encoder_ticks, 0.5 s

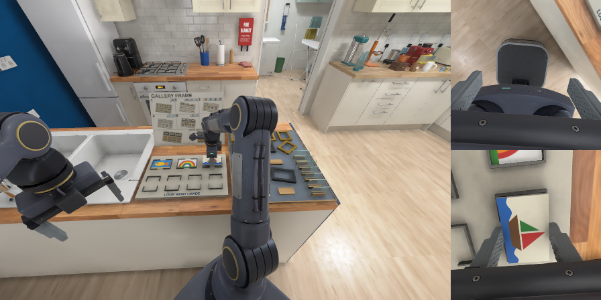R joints 24 25 -8 89 -15 51 -66, 453 -470 51, 10 -3 -99, 67 -74 8, 57. L joints -48 24 -5 79 -13 91 44, 377 -6 281, 0 0 -100, 0 -100 0, 110. Torso joints 535. Base. Head -50 42. Camera 26 -66 645, 48 -57 -67, -77 -64 0
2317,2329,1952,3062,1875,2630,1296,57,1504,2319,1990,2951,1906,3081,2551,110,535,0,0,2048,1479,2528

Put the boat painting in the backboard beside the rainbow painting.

2320,2336,1950,3068,1873,2612,1296,48,1505,2319,1990,2951,1906,3081,2550,110,535,0,0,2048,1480,2528
